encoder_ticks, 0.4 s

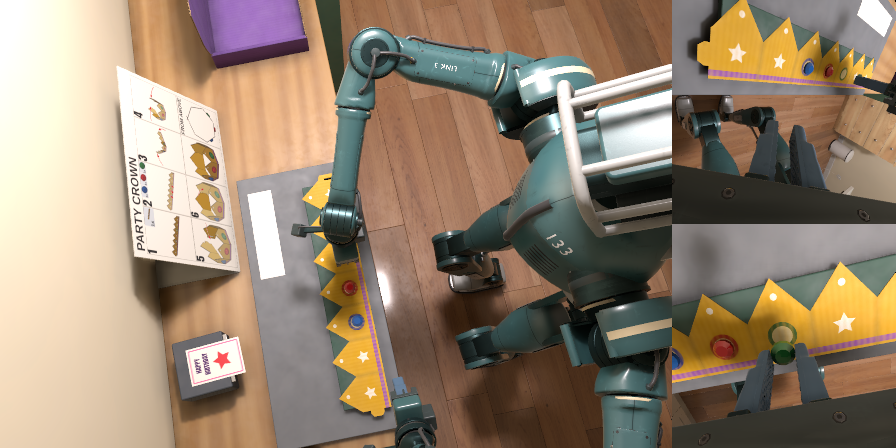R joints 104 23 -123 98 -80 61 -112, 450 -98 80, 0 0 -100, 0 -100 0, 23. L joints 106 71 -120 111 -52 53 -159, 404 215 155, 0 -65 -76, 0 -76 65, 14. Torso joints 396. Base. Camera 474 257 1379, -1 -30 -95, -98 20 -5
3229,2314,643,3167,1138,2742,778,23,3252,2855,686,3312,1462,2654,236,14,396,0,0,2048

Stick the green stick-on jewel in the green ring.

3208,2308,637,3156,1123,2730,780,14,3252,2854,686,3312,1462,2654,236,14,396,0,0,2048
